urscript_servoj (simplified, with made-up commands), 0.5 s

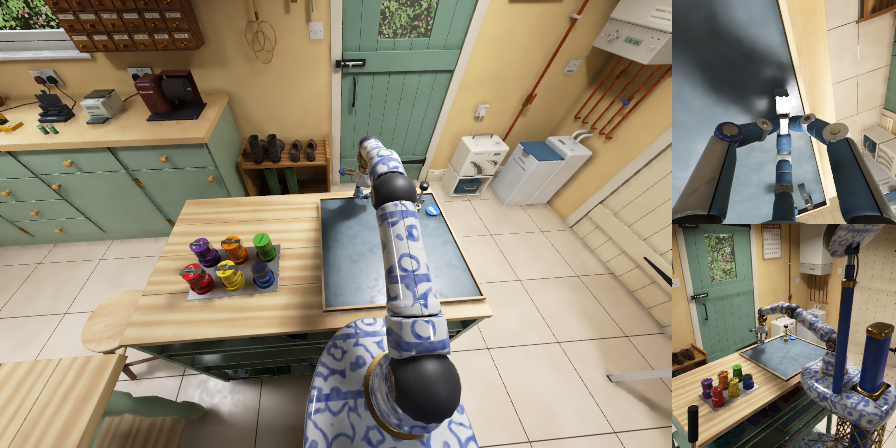R joints 1 65 -2 46 1 61 45, 735 -22 67, 16 -2 -99, 68 -73 12, 10, tips 0 -13 145, 12 7 145, -11 6 145. Torso joints 583. Base. Head -4 50. Camera 17 145 743, 64 -5 -77, -8 -100 0
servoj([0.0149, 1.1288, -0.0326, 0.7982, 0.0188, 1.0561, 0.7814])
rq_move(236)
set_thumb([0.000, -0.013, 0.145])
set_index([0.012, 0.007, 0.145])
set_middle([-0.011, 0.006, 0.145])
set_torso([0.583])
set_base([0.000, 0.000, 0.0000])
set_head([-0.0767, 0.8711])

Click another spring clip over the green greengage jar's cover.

servoj([-0.1273, 0.8809, -0.0302, 1.1601, 0.0009, 0.9460, 0.8509])
rq_move(255)
set_thumb([0.000, -0.003, 0.140])
set_index([-0.003, -0.002, 0.137])
set_middle([0.002, -0.001, 0.137])
set_base([0.000, 0.000, 0.0003])
